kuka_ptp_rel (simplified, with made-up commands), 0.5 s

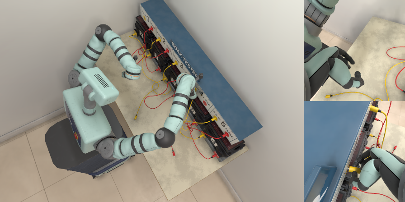R joints 139 55 -102 76 -106 101 -54, 670 -155 236, 49 46 -74, -11 -81 -57, 0, tips 8 29 89, 16 45 92, 6 38 52. L joints 141 53 -83 113 -109 143 15, 414 114 223, 55 18 -82, 78 -46 42, 14, tips 14 -21 90, 14 -58 92, 6 -37 62. Torso joints 110. Base. Camera 207 -456 1265, 20 32 -93, 87 -49 2

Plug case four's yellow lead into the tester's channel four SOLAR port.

R: PTP_REL {A1 0.50, A2 0.48, A3 0.14, A4 1.46, A5 -0.14, A6 0.22, A7 0.94}
R: GRIP(0.0)
L: PTP_REL {A1 0.09, A2 0.07, A3 0.27, A4 0.32, A5 0.14, A6 0.10, A7 0.32}
L: GRIP(14.0)
